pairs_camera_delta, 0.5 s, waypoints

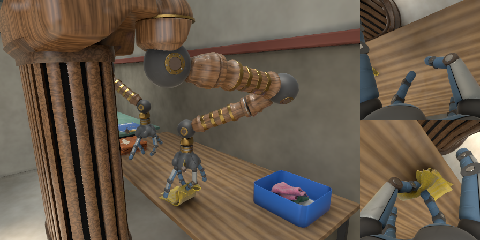R 29 311 1123, 0 96 27, -61 -21 77, 3, tips 0 -13 175, 115 0 177, 0 10 173, -116 0 177. L -198 197 1451, 4 98 22, -86 -8 50, 40, tips 0 29 179, 146 0 157, 0 -30 179, -146 0 157. Base. Camera 649, -4 -98 -22

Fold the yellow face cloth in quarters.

R: position x=-29 y=-4 z=+34 rotation rx=-10.3 ry=+2.0 rz=-7.3 grip=-3 thumb thumb_x=+0 thumb_y=+11 thumb_z=-6 index index_x=+0 index_y=+0 index_z=+0 middle middle_x=+0 middle_y=-16 middle_z=-10 ring ring_x=+0 ring_y=+0 ring_z=+0 | L: position x=+0 y=+0 z=+1 grip=-1 thumb thumb_x=+0 thumb_y=+0 thumb_z=+0 index index_x=-1 index_y=+0 index_z=+1 middle middle_x=+0 middle_y=+0 middle_z=+0 ring ring_x=+0 ring_y=+0 ring_z=+0 | base forward=+0 left=-1 turn_left=+0.0
